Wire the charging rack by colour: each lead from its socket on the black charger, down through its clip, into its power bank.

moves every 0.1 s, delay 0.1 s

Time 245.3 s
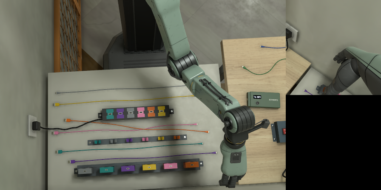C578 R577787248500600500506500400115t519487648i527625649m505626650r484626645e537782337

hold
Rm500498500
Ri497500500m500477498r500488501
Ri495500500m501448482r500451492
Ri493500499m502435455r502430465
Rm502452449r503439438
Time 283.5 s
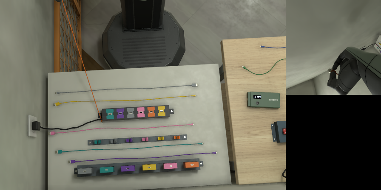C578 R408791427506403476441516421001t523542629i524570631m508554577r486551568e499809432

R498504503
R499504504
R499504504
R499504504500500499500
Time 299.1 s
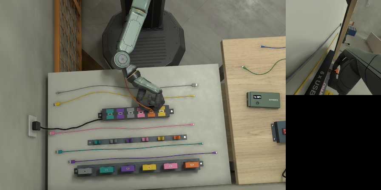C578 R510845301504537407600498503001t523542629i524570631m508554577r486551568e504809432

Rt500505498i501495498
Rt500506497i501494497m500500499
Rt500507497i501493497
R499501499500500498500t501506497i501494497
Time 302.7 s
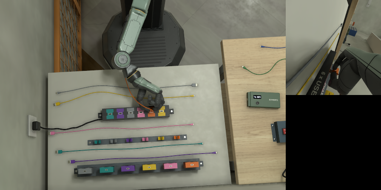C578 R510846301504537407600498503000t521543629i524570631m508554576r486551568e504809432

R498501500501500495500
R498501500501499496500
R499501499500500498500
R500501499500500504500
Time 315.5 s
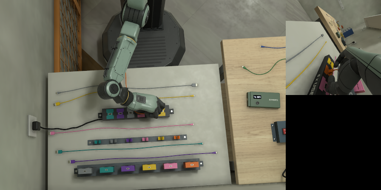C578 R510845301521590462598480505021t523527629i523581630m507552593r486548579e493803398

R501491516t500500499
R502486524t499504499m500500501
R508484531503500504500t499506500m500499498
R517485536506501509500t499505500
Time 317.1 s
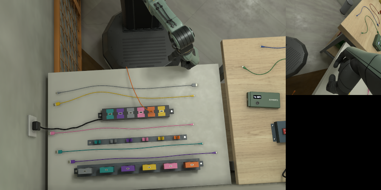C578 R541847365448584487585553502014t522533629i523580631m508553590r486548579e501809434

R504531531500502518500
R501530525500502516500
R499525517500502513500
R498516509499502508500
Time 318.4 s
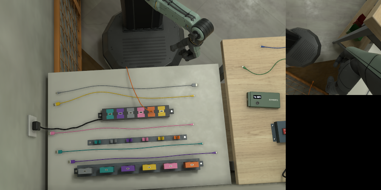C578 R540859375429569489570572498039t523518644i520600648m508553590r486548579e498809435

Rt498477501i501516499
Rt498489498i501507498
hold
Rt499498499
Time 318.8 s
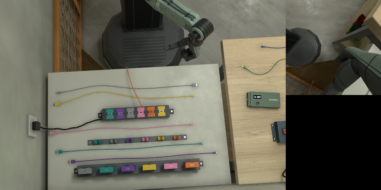C578 R540859375429569489570571498079t520489648i520620650m508553590r486548579e498809435

hold
hold
R500504500e501504499
R500510500e501510499
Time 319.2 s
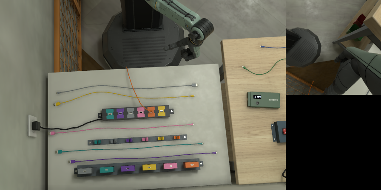C578 R540860375429569489570572498080t520487647i520620650m508553590r486548579e498810435

R500516500e501517499
R500521500e501521499
R500526500e500522500
R500527500e500521500
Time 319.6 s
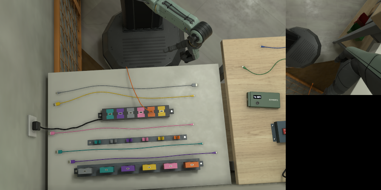C578 R540870375429569489570572498080t520487647i520620650m508553590r486548579e498818435

R500523500e500520500
R500520500e500520500
R500519500e500520500
R500520500e500520500
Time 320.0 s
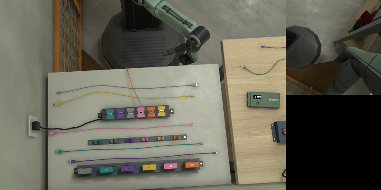C578 R540879375429569489570572498080t520487647i520620650m508553590r486548579e498827435

R500519500e501520499
R500520500e501520499
R500519500e500520500
R500519500e500520500
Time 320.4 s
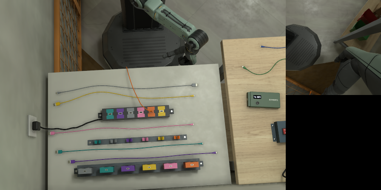C578 R541888375429569489570572498080t520487647i520620650m508553590r486548579e498836435

R500519500e501520500
R500520500e501520499
R500519500e501520499
R500515500e501520499
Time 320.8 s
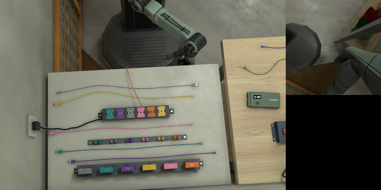C578 R541898375429569489570572498080t520487647i520620650m508553590r486548579e499845435

R500509500e501515499
hold
hold
hold
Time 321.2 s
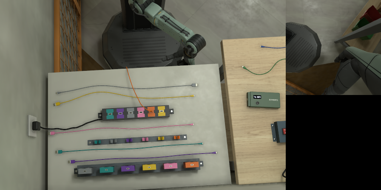C578 R541899375429569489570572498080t520487647i520620650m508553590r486548579e499849435

hold
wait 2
R498506501500501503500t500508502i500499500
R496512501499502506500t500512502i500495500
R494520501497504510500t500514501i500493500
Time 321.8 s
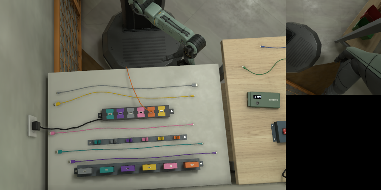C578 R540902375425566489566575496071t520493649i520615651m508553590r486548579e499849435

R491528501495506513500t500512500i500495499
R489531499494507514500t500510500
R487531495493508513500t500510500i500496499
R485529493492509513500t500510500i500493499
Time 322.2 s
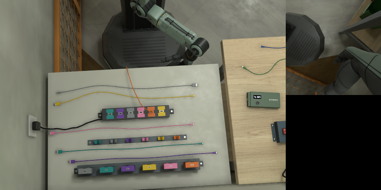C578 R535912375414550493551585485056t520506649i520609651m508553590r486548579e503849431

R484526491491509512500t500510500i500491500
R483523490490510511500t500510500i500490500
R482521488489510510500t500509500i499489500
R482516487488510508500t500509500i499489500
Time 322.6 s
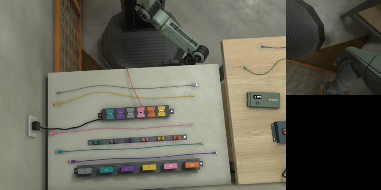C578 R526924370405530503527589464036t520519649i520597650m508553590r486548579e509849426

R482512488487510506500t500509500i500489500
R483507488486510505500t500509500i501489500
R483502489485509504500t500501500i500496500
R486497490484508503500t500505499i500492499m500500498r500500499
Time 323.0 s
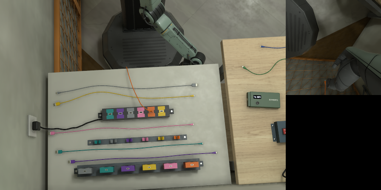C578 R519927366403523512513583446021t520529649i520585650m508553590r486548579e512849423

R488494491483508502500t500500499i500498500m500500499r500500501
R490491493483507500500t500504500i500495500
R491488494483506500500t500504499i500495499r501500500
R492487494483507500500t501515497i502485496m500500497r500500497
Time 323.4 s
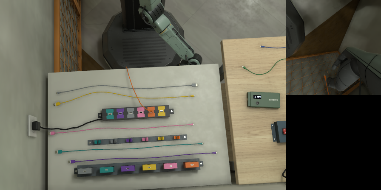C578 R514924363405525518504567425017t520531648i520581650m508552589r486548580e509849426

R493486494483507500500t499500500i500499500m500500501r500501500
R493487495483507500500t500501500i500499500m500500501
R493488494483507500500t499493502i499507502r500500502
R493489493484508501500t500497501m500500501
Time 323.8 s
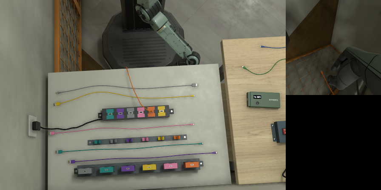C578 R510918360408532521493541409010t520535648i521576649m508552589r486549580e506849428

R492490493484508501500
R491491491484508501500
R490492491484508502500
R491494491485508502500
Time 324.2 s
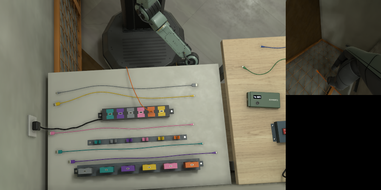C578 R507914357410536525482521404014t519533649i521579650m508552590r486548580e507849427

R492495490486507501500
R494496492489505501500
R496497496493503501500
R498499498497501501500
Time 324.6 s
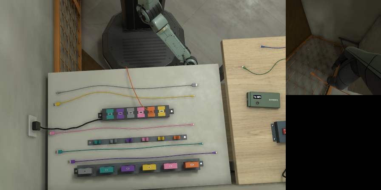C578 R504912353412539526472501404014t519533649i521579650m508552590r486548580e508849425

hold
R500500500500500500500
hold
R499500501
R497504502500499500500
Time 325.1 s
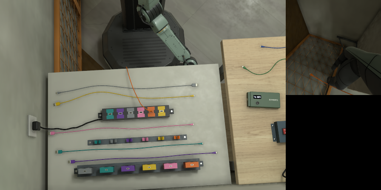C578 R503912353412539526472500404014t519533649i521579650m508552590r486548580e508849425

R494510503499497500500
R489518506498495499500
R485524509498493498500
R482528510498492498500
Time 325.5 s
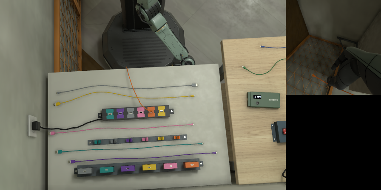C578 R499919355411541519478499402014t519533649i521579650m508552590r486548580e505849429

R481529510498492498500
R481524508498494498500
R481518506499496498500
R482513504499497499500
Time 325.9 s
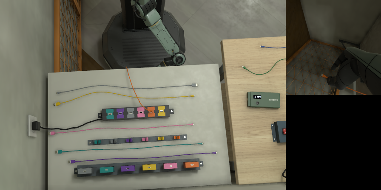C578 R491929358410543511487497401014t519533649i521579650m508552590r486548580e500849435

R483508502
R486504502
R489502502
R492501501
